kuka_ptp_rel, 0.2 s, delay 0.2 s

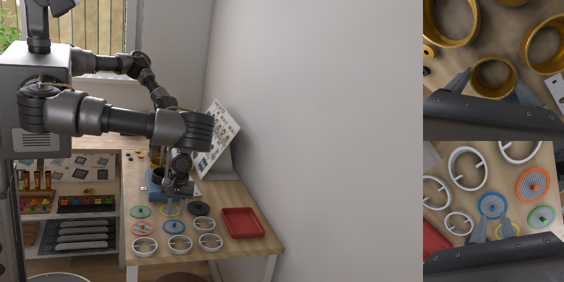R joints 89 20 -117 104 -63 -7 102, 469 -160 824, 0 0 -100, -94 34 0, 29. L joints 87 32 -123 95 -56 -5 12, 505 275 788, 0 0 -100, 65 -76 0, 92. Torso joints 754. Base. Camera 162 -1164 1556, 35 85 -39, 94 -32 13

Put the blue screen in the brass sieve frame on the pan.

R: PTP_REL {A1 -0.55, A2 0.41, A3 -0.28, A4 -0.04, A5 0.39, A6 -0.61, A7 -0.49}
L: PTP_REL {A1 1.42, A2 0.44, A3 0.48, A4 1.52, A5 -1.24, A6 0.42, A7 0.91}
L: GRIP(80.9)
